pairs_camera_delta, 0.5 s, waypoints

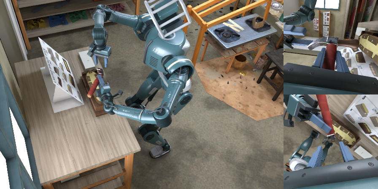R -228 -174 1620, -5 66 75, -96 -25 15, 48. L -246 -90 1657, -37 -79 49, -25 59 77, 30. Base. Camera 1476, 7 -64 -77

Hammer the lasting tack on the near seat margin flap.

R: position x=-7 y=+39 z=+53 rotation rx=+0.1 ry=-0.4 rz=-1.1 | L: position x=+0 y=+0 z=-1 rotation rx=+0.3 ry=+0.0 rz=+0.1 grip=-30 | base forward=+0 left=+0 turn_left=+0.0
